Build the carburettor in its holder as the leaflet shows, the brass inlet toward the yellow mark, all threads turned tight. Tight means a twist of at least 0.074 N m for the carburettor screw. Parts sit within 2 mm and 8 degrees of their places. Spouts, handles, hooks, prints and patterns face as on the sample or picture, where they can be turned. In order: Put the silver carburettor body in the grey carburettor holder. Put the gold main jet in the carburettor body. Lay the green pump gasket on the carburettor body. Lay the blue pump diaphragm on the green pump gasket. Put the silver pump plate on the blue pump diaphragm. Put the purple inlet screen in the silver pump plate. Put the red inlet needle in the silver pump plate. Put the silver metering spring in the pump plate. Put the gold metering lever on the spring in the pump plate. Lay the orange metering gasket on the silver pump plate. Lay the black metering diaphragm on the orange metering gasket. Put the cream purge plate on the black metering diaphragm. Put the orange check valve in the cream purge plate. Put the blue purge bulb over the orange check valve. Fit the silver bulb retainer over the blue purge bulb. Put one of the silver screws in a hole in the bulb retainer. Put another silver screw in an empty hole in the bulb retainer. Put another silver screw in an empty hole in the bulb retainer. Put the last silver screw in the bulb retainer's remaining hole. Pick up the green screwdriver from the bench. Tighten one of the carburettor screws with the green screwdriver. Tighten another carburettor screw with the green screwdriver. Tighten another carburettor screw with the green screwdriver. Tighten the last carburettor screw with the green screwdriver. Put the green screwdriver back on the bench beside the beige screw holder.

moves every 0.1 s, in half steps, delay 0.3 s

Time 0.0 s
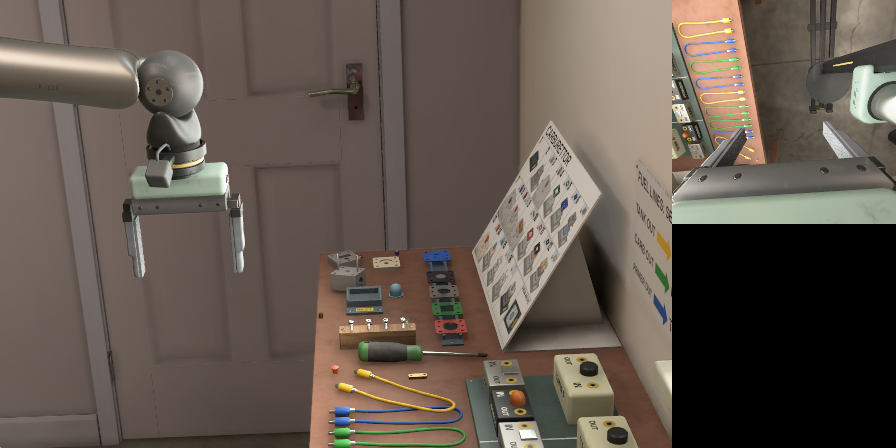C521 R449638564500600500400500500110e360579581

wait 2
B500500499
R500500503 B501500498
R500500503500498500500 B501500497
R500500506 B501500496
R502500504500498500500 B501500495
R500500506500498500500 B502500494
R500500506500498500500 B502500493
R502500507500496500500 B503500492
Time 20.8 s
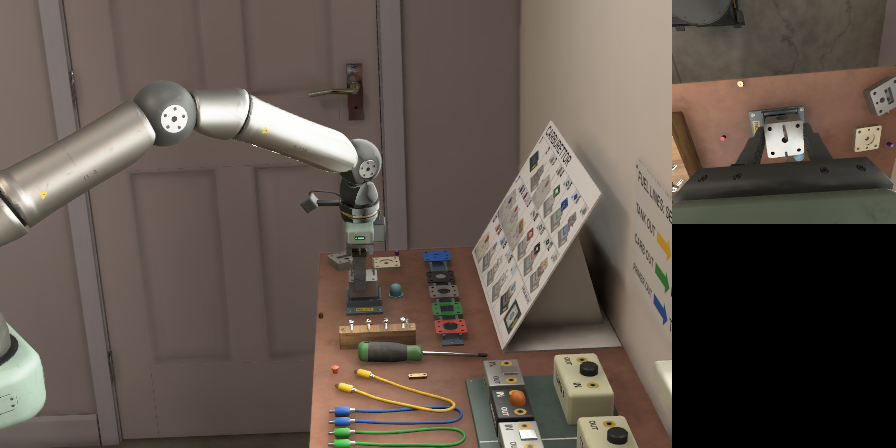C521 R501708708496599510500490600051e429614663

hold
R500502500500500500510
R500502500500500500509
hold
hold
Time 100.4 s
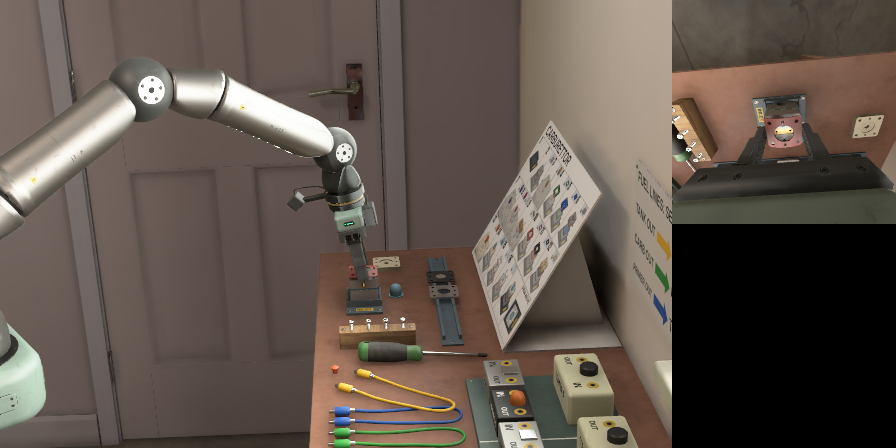C521 R503702708517599500500500600050e420605670

hold
hold
hold
hold
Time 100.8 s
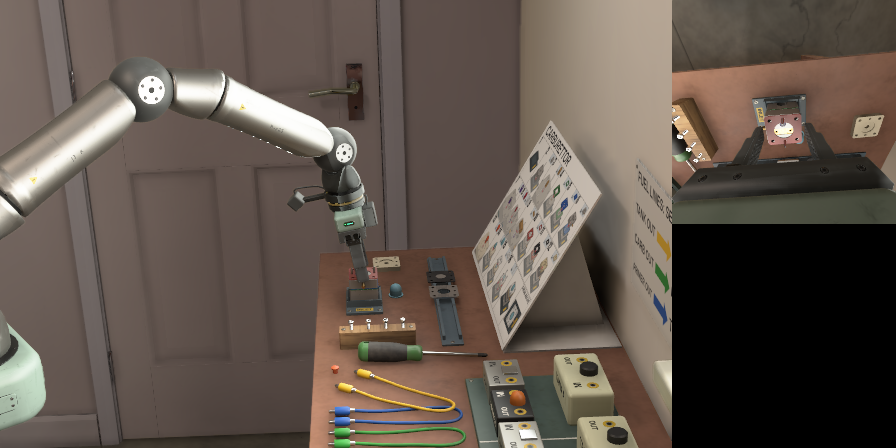C521 R503702708517599500500500600058e420605670

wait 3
R504484501501500498500
R511470506500500494500
R533480516500500483500
R556500528499500474503
R566516534499500468500
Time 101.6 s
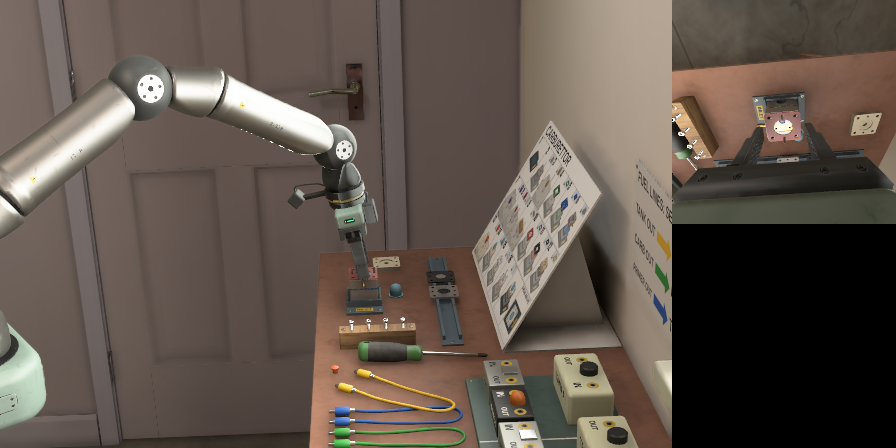C521 R503700708518598500500500600058e420605670

R567524537501500467500
R570526536500500466500
R571526534500500466500
R566524534500500466500
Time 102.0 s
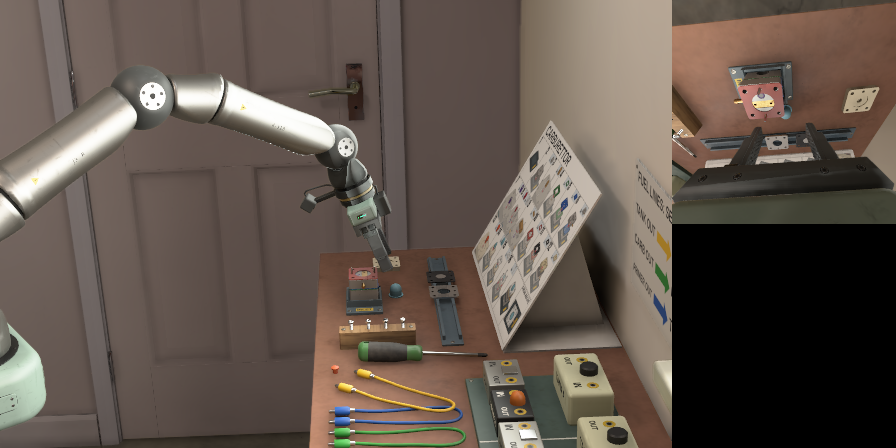C521 R515701714538593500501500600061e419610675

R563522533501500467500
R547518528501500473500
R532512518500500483500
R516504508499500491500
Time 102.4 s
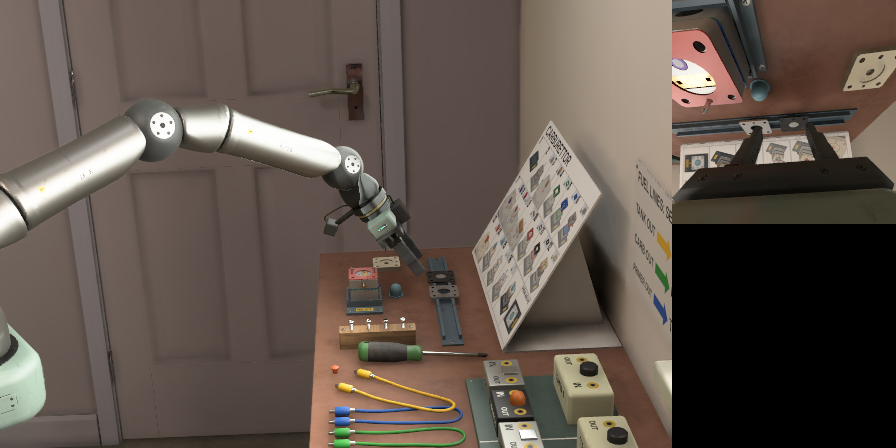C521 R529705721557582499501500600061e420625682

hold
hold
hold
hold
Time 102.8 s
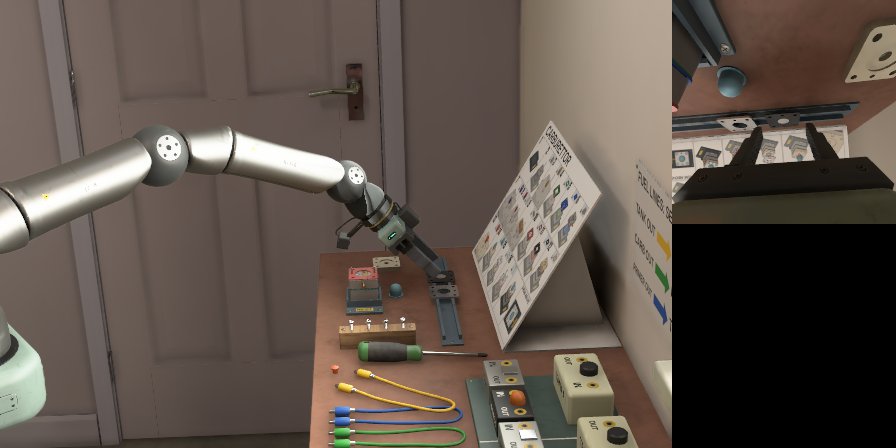C521 R536708725568574499501500600061e421636684

R500500500
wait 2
R509508499
R515516499501500503500
R516520497
R513516498
